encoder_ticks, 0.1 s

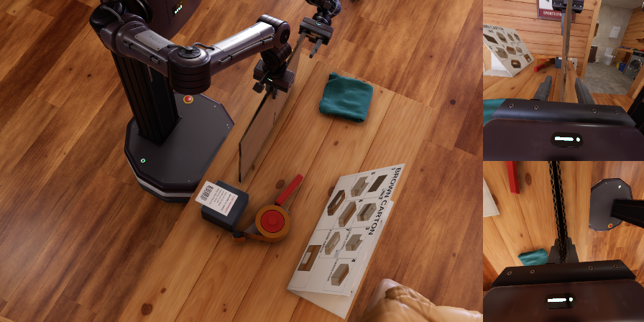R joints 109 16 -113 100 -69 14 81, 450 -28 254, 0 0 -100, -100 -5 0, 10. L joints 42 60 -93 69 19 79 -122, 436 235 155, 5 -100 0, -100 -5 0, 46. Torso joints 823. Base. Camera 804 -821 1624, -21 36 -91, 86 51 0
3283,2226,762,3188,1262,2208,2966,10,2523,2732,991,2830,2263,2948,656,46,823,0,0,2048

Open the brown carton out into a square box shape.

3282,2225,761,3186,1262,2209,2965,7,2534,2720,973,2850,2263,2916,651,38,823,0,0,2048
